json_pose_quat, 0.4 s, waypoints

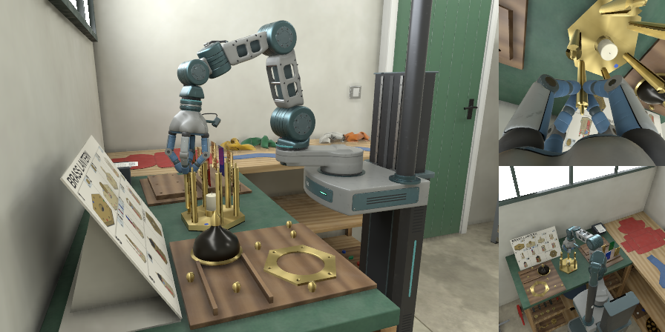R 580 38 155, 13 8 -99, 29 95 11, 11, tips 0 -16 156, 16 0 157, 0 15 156, -14 0 157. Base. Camera 693 1013 394, -28 -93 -24, -96 30 -1
{"arm": {"position": [0.580, 0.038, 0.155], "rotation": [0.059, 0.150, 0.986, 0.049], "gripper": 0.011, "thumb": [0.000, -0.016, 0.156], "index": [0.016, 0.000, 0.157], "middle": [0.000, 0.015, 0.156], "ring": [-0.014, 0.000, 0.157]}, "base": [0.000, 0.000, 0.000]}

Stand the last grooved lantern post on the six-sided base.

{"arm": {"position": [0.580, 0.038, 0.145], "rotation": [0.063, 0.150, 0.985, 0.052], "gripper": 0.000, "thumb": [0.000, 0.005, 0.144], "index": [-0.018, 0.000, 0.132], "middle": [0.000, -0.018, 0.132], "ring": [0.020, 0.000, 0.131]}}
